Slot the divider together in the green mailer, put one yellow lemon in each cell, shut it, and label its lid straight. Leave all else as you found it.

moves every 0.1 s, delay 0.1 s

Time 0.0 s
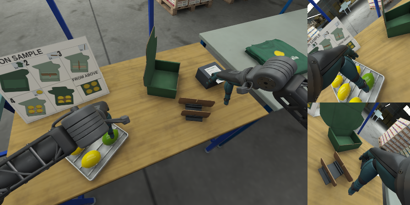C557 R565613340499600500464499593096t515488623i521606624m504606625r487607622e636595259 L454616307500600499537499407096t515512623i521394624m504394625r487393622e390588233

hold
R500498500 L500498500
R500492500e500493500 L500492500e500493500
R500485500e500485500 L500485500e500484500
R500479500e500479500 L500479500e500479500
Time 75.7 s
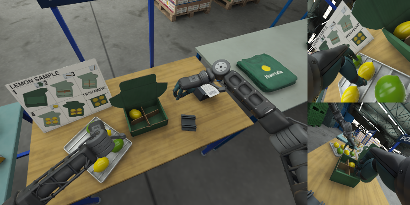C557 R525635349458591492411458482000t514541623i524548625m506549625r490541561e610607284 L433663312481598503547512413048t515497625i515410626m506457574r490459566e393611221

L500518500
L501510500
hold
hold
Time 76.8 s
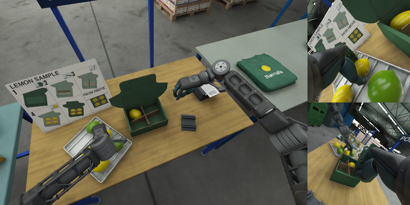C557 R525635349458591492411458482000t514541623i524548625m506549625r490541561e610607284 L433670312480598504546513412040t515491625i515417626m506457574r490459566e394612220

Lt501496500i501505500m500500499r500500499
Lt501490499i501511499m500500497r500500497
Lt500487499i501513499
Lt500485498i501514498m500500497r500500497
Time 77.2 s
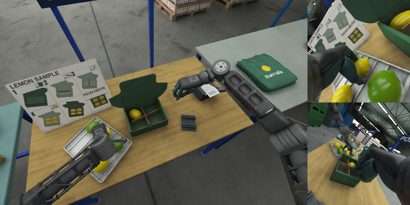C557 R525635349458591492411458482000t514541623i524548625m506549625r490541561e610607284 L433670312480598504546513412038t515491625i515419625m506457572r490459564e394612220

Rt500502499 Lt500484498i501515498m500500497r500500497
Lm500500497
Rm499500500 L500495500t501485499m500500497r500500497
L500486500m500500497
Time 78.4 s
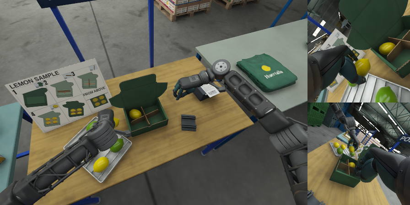C557 R525635349459591492411458482000t514540623i524548625m506549625r490541561e610607284 L450649323482597513510515402037t515489624i515420625m506455563r490458556e396604231

L544500529502528500500e517495521
L545502529502528500500e519494522
L545503528502528500500e521492524
L545503528502529500500
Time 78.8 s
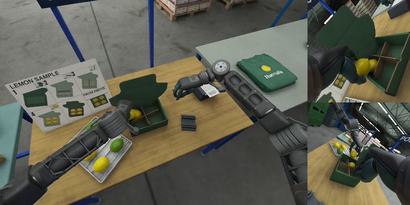C557 R525635349459591492411458482000t514540623i523548625m506549625r490541561e610607284 L470649336489597521470517406037t515489624i515420625m506455562r490457556e404601240

L543502527502527500500
L538501525502524500500
L530501520501519500500
Rt500502499 L520501513501513500500
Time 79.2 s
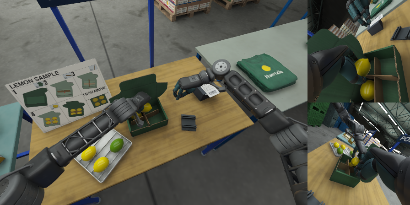C557 R525635349459591492411458482000t514540623i523548625m506549625r490541561e610607284 L488650347497597526437519425037t515489624i515420625m506455562r490457556e416596250

L511501507501507500500
Ri501502500
L500500501
hold
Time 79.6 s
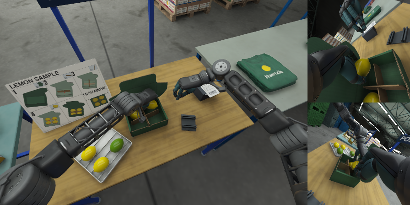C557 R525635349459591492411458482000t514540623i523547625m506549625r490541561e610607284 L492650350500596527430519431037t515489624i515420625m506455562r490457556e419595252

hold
L501504501502498502500
Rm500499499 L501508502504496505500
L503512503506495509500
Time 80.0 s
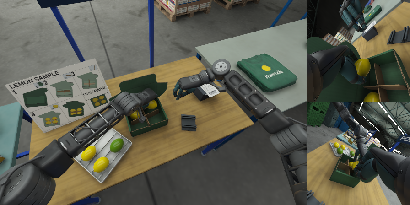C557 R525635349458591492411458482000t514540623i524547625m506549625r490541561e610607284 L492651350498596528431519430037t515489624i515420625m506455562r490457556e419596252

L503514505508494510500e513507503
L502518505507495508500
L500521504504497505500t500485499
L500520502501499501500
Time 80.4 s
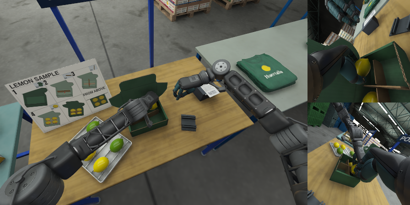C557 R525635349459591492411458482000t514540623i524547625m506549625r490541561e610607284 L492659353483591537434517427037t516489624i515420625m506455562r490457556e425601252

L500517502500501497500
L500515501500503493500
L499512501500505491500
L499510501500504492500
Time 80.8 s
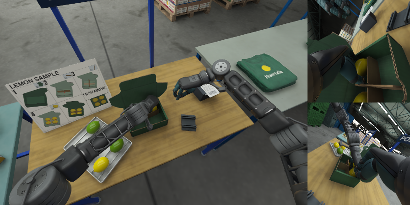C557 R525635349458591492411458482000t514540623i524547625m506549625r490541561e610607284 L492666353489592537434522428037t515489625i515420625m506455562r490457556e425604251

L500508501
L500505500
L500501500500500499500
hold
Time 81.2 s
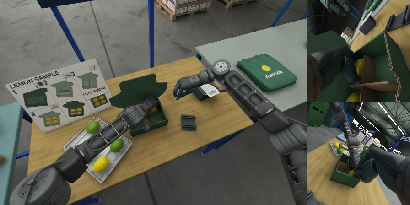C557 R525635349458591492411458482000t514540623i524547625m506549625r490541561e610607284 L493669354496593538433525430037t515489625i515420625m506455562r490457556e425605250

hold
Lt500489499i501511499
Lt500496500i500504500
Lt500501500i500499500
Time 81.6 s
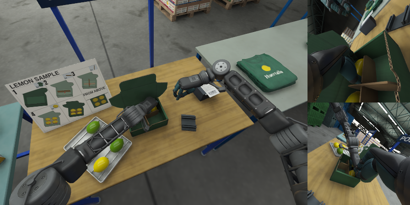C557 R525635349458591492411458482000t514540623i524547625m506549625r490541561e610607284 L492669354496593538433526430038t515490625i515419625m506455562r490457556e425605250

Lt500502500i500498500
L500498500
L500492500
L500485499
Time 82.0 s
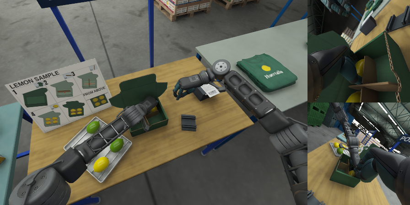C557 R525635349458591492411458482000t514540623i524547625m506549625r490541561e610607284 L492668354496593538433526430041t515492625i515418625m506455562r490457556e425604250

L501474498t500499500
L498467494499499500500i500499500m500500501r500500501e484485501
L485472483498492497500t500499500m500501505r500501505e472495490
L468484472497483495500t500499500m500502507r500503506
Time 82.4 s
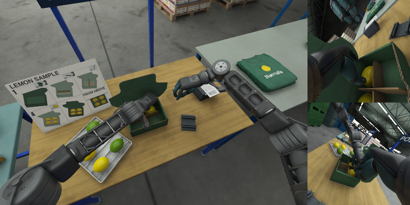C557 R525635349458591492411458482000t514540623i524547625m506549625r490541561e610607284 L492657352496593537435525429040t515491625i515417625m506455563r490457556e421600251

L458494464497478494500m500502508r500502507
L455497463497476493500m500500506r500501505
L454499464496475492500m500500504r500500504e469516462
L454500464496475493500m500499503e472511463
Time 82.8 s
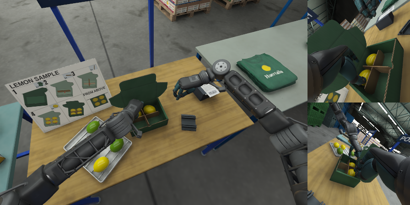C557 R525635349458591492411458482000t514540623i524547625m506549625r490541561e610607284 L474653336494595531464527411039t515491625i515417625m506457572r490460564e405607237

L453501463496475493500m500500502e475509463
L453502462496476493500e477507463
L454503462496476493500e478505463
L454504463496475493500e480502464
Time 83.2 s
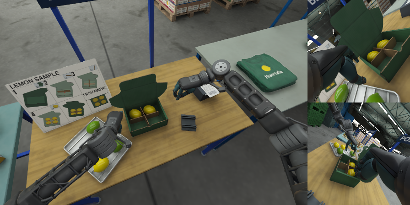C557 R525635349458591492411458482000t514540623i524547625m506549625r490541561e610607284 L451653318495597523506523403039t515491625i515417625m506457574r490460566e392612217

L454506462496475493500e482500464
L454507462496476493500e483497464
L455507462496476493500e484494465
L457507464496477494500
